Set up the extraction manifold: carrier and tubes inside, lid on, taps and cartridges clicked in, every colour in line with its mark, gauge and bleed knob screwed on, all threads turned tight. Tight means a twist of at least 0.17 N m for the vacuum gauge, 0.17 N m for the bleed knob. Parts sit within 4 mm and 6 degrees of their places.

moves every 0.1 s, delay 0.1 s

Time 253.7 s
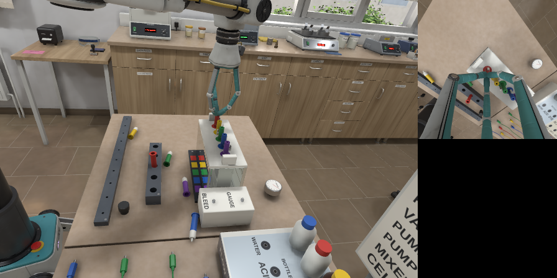C534 R513587411501600500540500408000t500494699i503503699m494502699e449503349

R497500500
R497496499i496496498
R497494499
R498493500t500504499
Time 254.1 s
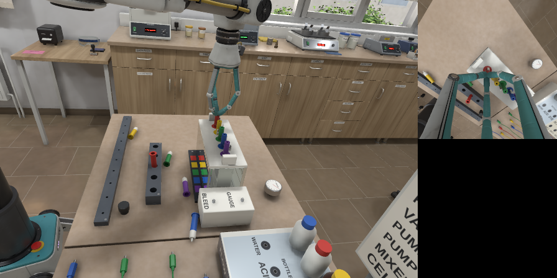C534 R513587411501600500540500408000t500494699i504502699m494502699e449503348

hold
R498497501
R498499500
hold
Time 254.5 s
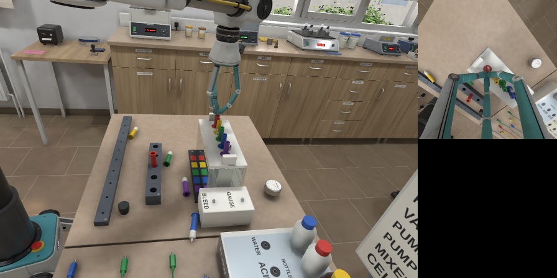C534 R513586411501600500540500408000t500493699i504502699m494502699e449502348

hold
hold
R498499501
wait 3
R493494497500502500500t500503498i496497498m505498498
R485490493500505500500t500497499i502501499m499501499
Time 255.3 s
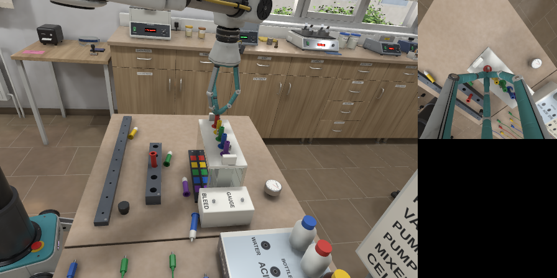C534 R513586411501600500540500408000t500493699i504502699m494502699e449502347

R468490483500512500500t500488500i512506500m490507500
R452493474500519500500t500484501i517509501m485509501
R440496468500523501500i514508501
R436500466500524501500m494504500
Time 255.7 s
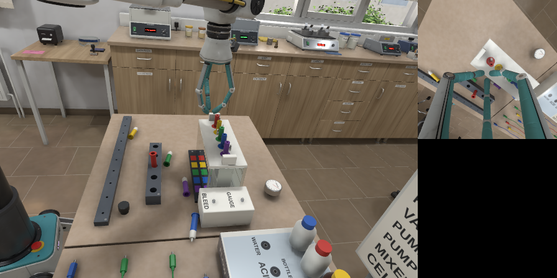C534 R502584405501600500526500404027t500479700i517509700m483509699e449500330

R436510467500525501500
R440523470500526501500
R449539474500527502500i499500500
R458550479500526502500t500501500
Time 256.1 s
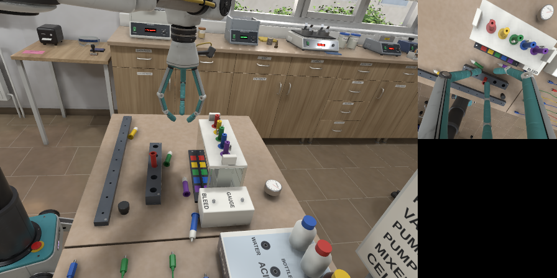C534 R482588394501600500498500400034t500477700i521512700m479511699e445503312

R467554484500523501500m501500501
R474551488500520501500
R481541491500515501500m501500500e495516493
R486531494500511500500
